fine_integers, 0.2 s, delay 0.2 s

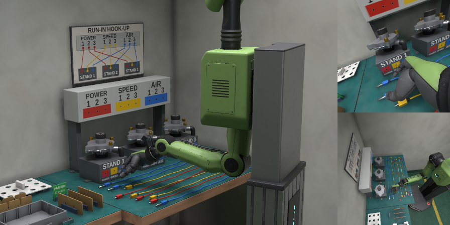R 546 -117 56, 50 57 -66, 69 -72 -10, 32, tips 15 15 124, 15 79 126, 6 44 74, -10 40 66. Base. Camera -566 1564 733, 46 -86 -21, -88 -47 -1
54594,-11741,5617,-23878,-9008,-10251,3150,1466,1478,12448,1527,7881,12561,632,4376,7426,-983,4039,6588,0,0,0

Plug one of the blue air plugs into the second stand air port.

55722,-10740,5331,-23758,-8879,-10170,3144,1487,1421,12463,1525,7830,12564,631,4375,7373,-983,4039,6621,-6,0,-4
